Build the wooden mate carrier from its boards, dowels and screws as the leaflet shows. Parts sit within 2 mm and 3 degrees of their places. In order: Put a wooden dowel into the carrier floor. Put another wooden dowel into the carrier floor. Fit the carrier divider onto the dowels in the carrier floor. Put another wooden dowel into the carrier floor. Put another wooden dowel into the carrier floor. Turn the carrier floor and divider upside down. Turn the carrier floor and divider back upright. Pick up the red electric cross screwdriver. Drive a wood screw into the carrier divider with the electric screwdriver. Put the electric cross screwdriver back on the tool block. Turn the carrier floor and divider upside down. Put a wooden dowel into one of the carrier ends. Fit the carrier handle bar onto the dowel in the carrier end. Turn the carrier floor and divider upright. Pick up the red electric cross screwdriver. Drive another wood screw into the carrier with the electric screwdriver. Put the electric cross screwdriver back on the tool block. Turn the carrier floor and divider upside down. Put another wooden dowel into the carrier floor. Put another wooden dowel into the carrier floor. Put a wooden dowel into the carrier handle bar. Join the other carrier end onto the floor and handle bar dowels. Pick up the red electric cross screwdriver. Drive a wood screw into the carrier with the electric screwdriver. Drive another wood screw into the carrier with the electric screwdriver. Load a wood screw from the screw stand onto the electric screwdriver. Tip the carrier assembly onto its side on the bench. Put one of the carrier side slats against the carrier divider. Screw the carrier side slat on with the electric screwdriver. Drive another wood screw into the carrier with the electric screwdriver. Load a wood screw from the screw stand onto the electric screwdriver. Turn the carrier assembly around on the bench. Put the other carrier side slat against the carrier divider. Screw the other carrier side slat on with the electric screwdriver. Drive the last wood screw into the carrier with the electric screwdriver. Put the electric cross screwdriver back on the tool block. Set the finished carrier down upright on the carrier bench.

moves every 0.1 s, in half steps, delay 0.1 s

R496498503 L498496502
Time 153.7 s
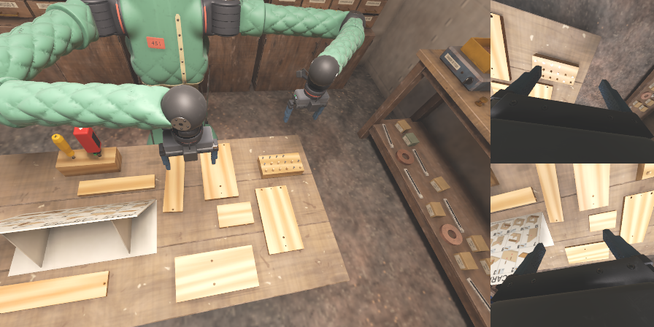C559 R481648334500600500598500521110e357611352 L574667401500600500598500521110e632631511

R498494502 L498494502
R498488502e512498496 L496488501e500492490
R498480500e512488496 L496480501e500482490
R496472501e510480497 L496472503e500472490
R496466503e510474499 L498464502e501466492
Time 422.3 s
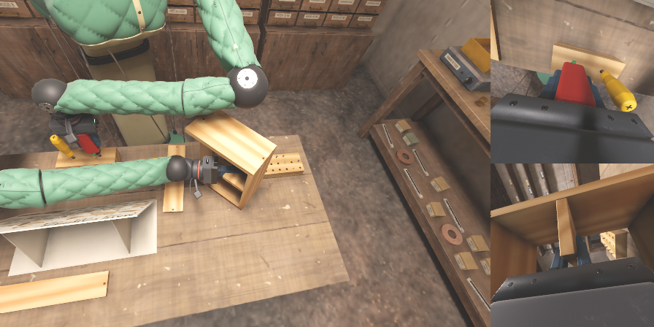C559 R521680347600500500500600500015e356634307 L392684367501600500402501482042e514612379

L500462502e509480495
L500444502498500500500e509470491
L500432502e510462488
L500426502
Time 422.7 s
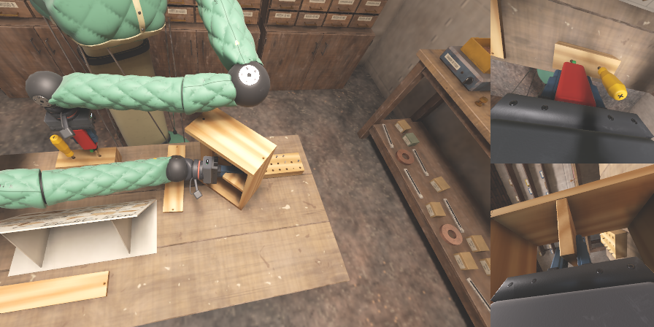C559 R521680347600500500500600500015e356634307 L392674367501600501402501482042e515607377

L501424504
L505410503
L511394506
L532384511
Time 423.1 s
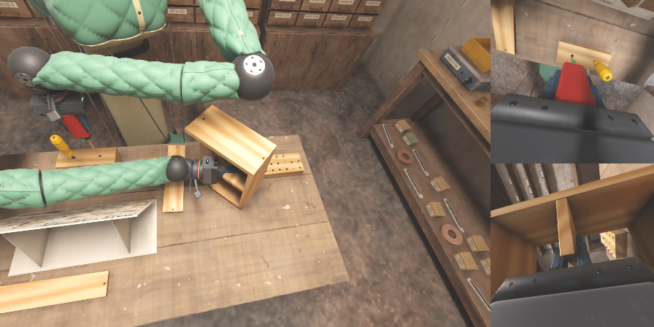C559 R520680347600500500500600500015e356634307 L393656367501600500402501482042e516598374

L553380518
L576384521
L591394525
L601408525
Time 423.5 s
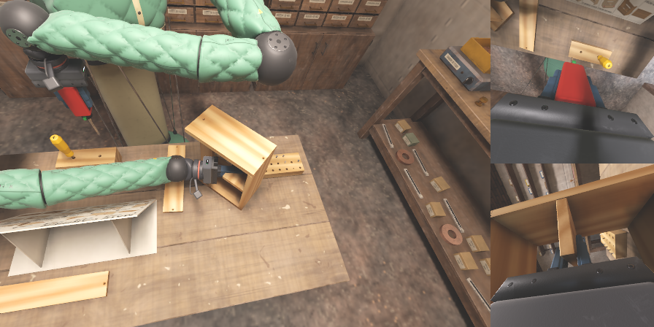C559 R520680347600500500500600500015e356634307 L407634371500600500402500482042e530585379

L609414524
L615424523
L619432525
L625438524e620458611
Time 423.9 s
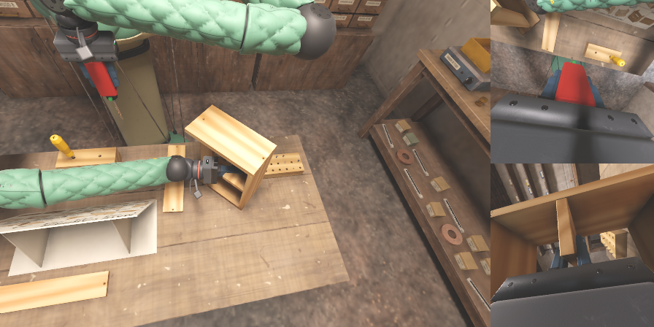C559 R521680347600500500500600500015e356634307 L430618375500600500402500482042e552574394

L631444523e618460626
L631454521
L632462519
L636468516
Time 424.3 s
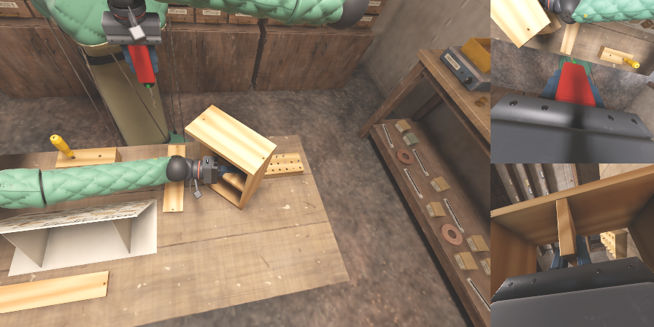C559 R521680347600500500500600500015e356634307 L456609379500600500402500482042e573567419

L638474516
L638482516
L640488513e561498661
L637496512e545500651
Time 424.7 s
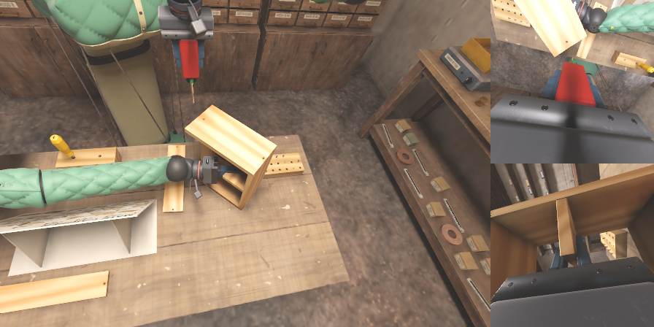C559 R521680347600500500500600500015e355633307 L485605382500600500402500482042e587566451

L639504509e534504645
L636514506e524512630
L632520502e515514615
L630530501e510516604
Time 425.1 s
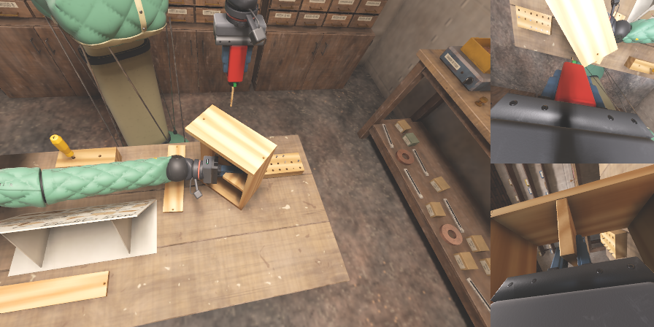C559 R521680347600500500500600500015e355634307 L513608384500600500402500482042e593567479

L631540498e503516590
L623550496e501522573
L620558494e499520559
L614568491e496524539
